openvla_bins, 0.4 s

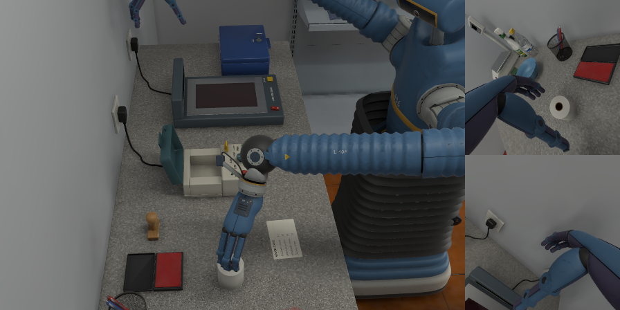R -217 -401 1486, 0 73 69, -100 4 -4, 116, tips 15 -27 139, 23 111 142, 6 111 142, -11 111 137. L 11 208 1160, 2 69 72, 40 -67 63, 106, tips 15 19 142, 23 -102 142, 6 -102 142, -10 -103 137. Camera 1073, 0 -73 -69

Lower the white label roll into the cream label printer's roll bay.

128 128 128 128 128 128 255 128 128 128 128 128 128 128 128 128 128 128 128 122 138 136 129 115 115 232 128 128 128 128 128 128 128 128 128 128 128 128
